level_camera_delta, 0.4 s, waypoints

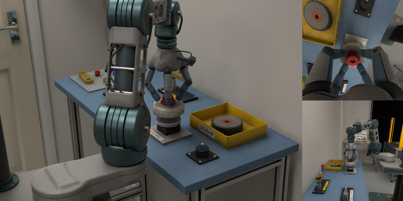R 31 614 1435, 0 100 0, -100 0 -1, 46, tips 0 -32 157, 32 0 158, 0 32 157, -32 0 157. Base. Camera 746, -1 40 92, 100 3 0

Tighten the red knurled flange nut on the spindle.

R499501499500501500470t500512500i488500500m500489500r510500500 B500500500
